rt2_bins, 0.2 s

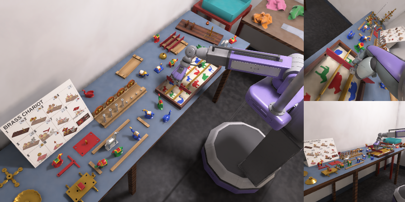R 465 427 85, 1 -6 -100, -29 95 -6, 0, tips 15 40 122, 23 53 121, 5 53 122, -8 28 68, -17 29 61. Base. Camera -293 1215 1405, 46 -35 -82, -55 -84 5

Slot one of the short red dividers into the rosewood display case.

0 128 128 126 128 128 128 255 128 128 128 128 128 128 128 128 128 128 128 128 128 128 128 128 128 128
